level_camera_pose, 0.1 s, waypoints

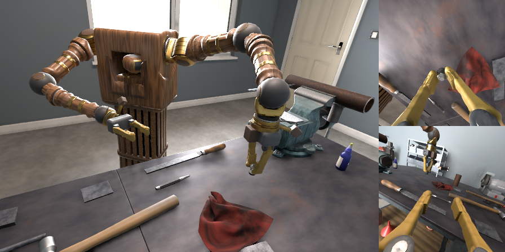R -148 362 642, 77 -1 -64, -64 -2 -77, 45. L 203 359 489, -1 100 -1, 25 0 -97, 16. Camera 457, 3 45 89, 100 -6 0
R463590410577499436436498423045 L551590372499600499525500403016

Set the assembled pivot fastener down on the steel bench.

R463590410577498437437498423046 L556596371499600499526499403010
